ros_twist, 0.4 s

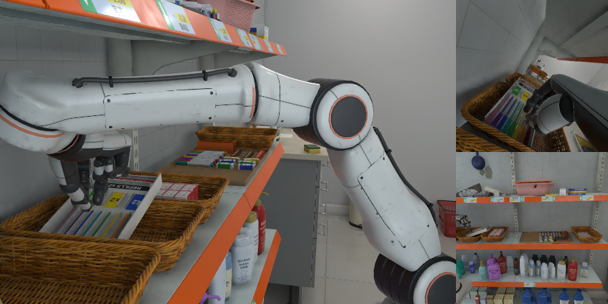R 639 108 120, 14 -39 -91, 5 -92 40, 0, tips 21 56 175, 35 75 178, 8 76 178, -14 60 80, -32 59 73. Base. Camera 223 804 357, 22 -96 -19, -97 -23 1

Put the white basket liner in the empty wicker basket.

twist: {linear: {x: -0.028, y: -0.036, z: 0.017}, angular: {x: -0.07, y: 0.20, z: 0.64}}
gripper: {position: 0.012}
thumb: {thumb_x: 0.001, thumb_y: -0.006, thumb_z: 0.001}
index: {index_x: -0.001, index_y: 0.012, index_z: -0.002}
middle: {middle_x: 0.003, middle_y: 0.008, middle_z: 0.000}
ring: {ring_x: 0.000, ring_y: -0.005, ring_z: 0.023}
little: {little_x: 0.001, little_y: -0.007, little_z: 0.020}
cmd_vel: {linear: {x: 0.000, y: 0.000}, angular: {z: 0.000}}
